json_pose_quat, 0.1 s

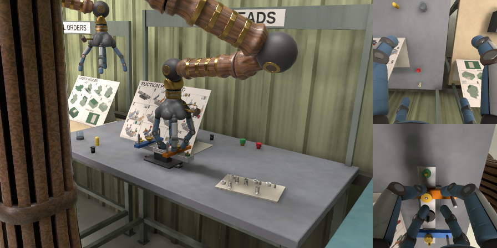R 399 -146 94, 0 0 -100, -71 70 0, 50, tips 0 -38 181, 32 -1 179, -1 31 179, -31 0 179. L 566 472 318, 0 0 -100, -73 68 0, 195, tips 0 110 179, 110 0 179, 0 -109 179, -110 0 179. Base. Camera -524 -940 507, 76 60 -26, 63 -78 3
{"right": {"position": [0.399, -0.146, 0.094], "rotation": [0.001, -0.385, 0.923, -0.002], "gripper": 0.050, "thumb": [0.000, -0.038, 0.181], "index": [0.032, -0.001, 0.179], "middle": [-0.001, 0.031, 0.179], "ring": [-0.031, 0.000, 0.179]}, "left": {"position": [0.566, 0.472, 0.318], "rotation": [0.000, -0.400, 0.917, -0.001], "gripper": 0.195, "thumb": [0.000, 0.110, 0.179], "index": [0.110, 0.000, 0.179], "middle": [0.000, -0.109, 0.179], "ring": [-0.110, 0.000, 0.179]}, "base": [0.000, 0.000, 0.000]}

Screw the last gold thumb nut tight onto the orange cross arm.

{"right": {"position": [0.406, -0.175, 0.095], "rotation": [-0.001, -0.383, 0.924, 0.000], "gripper": 0.043, "thumb": [0.000, -0.031, 0.178], "index": [0.031, 0.000, 0.179], "middle": [0.000, 0.032, 0.179]}, "left": {"position": [0.565, 0.470, 0.319], "rotation": [0.001, -0.400, 0.917, 0.000], "middle": [0.000, -0.110, 0.179]}, "base": [0.000, 0.000, 0.001]}
